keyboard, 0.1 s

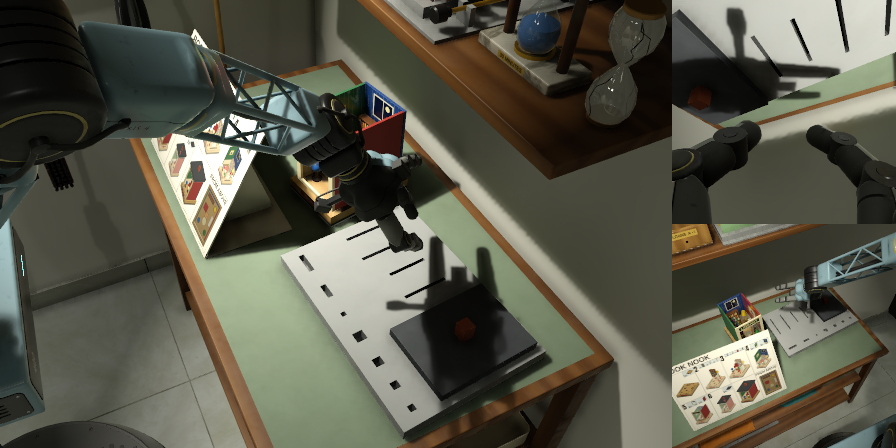R 131 785 766, 56 82 12, -3 -13 99, 42, tips 0 -34 176, 30 125 157, 0 32 178, -30 124 157. Base. Camera 973, 0 71 70, 100 0 0

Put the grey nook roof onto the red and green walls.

> d12 f9 s16 q4 l1 x1
